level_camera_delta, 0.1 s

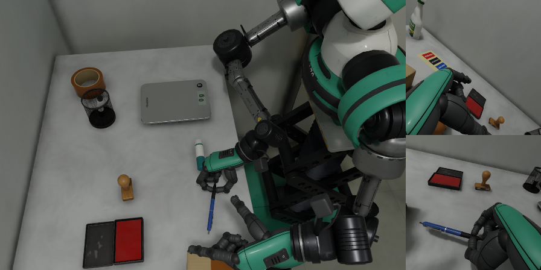R 31 811 395, -14 91 -39, -98 -8 17, 0, tips 18 35 106, 19 54 108, 6 44 66, -10 41 59, -22 41 53. L 26 585 220, -68 37 64, 65 -9 75, 72, tips 15 12 123, 15 -106 124, 6 -43 74, -10 -40 66, -21 -39 60. Camera 841, 0 81 58, 100 -1 0

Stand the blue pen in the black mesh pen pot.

R469466525512489511500t500502499i501497498m500500500r500500500l501499500 L500500500500500500499t500500500i500500500m500500500r500500500l500500500
